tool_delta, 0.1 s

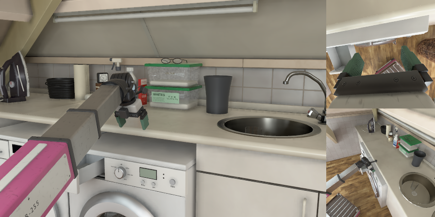R -115 279 1289, 19 90 38, 90 0 -44, 94. Camera 1281, 0 17 99, 100 0 0

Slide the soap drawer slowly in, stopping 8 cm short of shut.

R463460489500499500500
